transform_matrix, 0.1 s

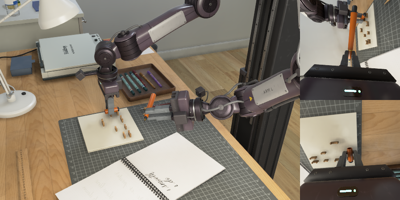R 379 -179 788, 0 0 -100, 2 -100 0, 23. L 296 13 872, 84 -49 -23, -20 11 -97, 10. Base. Camera 562 778 1432, -28 -80 -53, -95 33 0
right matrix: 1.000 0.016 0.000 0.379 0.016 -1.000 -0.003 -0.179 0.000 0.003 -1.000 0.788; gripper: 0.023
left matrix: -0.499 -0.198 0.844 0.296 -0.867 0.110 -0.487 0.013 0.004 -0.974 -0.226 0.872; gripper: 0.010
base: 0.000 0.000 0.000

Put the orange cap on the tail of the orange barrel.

right matrix: 1.000 0.017 -0.002 0.378 0.017 -1.000 -0.005 -0.179 -0.002 0.005 -1.000 0.786; gripper: 0.000
left matrix: -0.499 -0.198 0.844 0.296 -0.867 0.110 -0.487 0.013 0.004 -0.974 -0.226 0.873; gripper: 0.000
